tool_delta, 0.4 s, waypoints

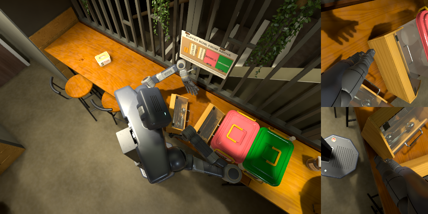R 111 1163 234, 2 81 -59, -1 59 81, 30, tips 55 104 74, 27 143 97, 4 154 102, -18 145 97, -40 123 85. L 181 1125 620, -5 32 -95, -59 -77 -23, 30, tips 55 -104 74, 27 -143 97, 5 -154 102, -18 -145 98, -40 -123 85. Base. Camera 1391, -4 91 42, 100 4 0

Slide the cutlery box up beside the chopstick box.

R527519490501478469499t500500500i500500499m499502497r499500500 L413545470508509488499t500500501i500501500m500501501r500500500l500500500 B500500500
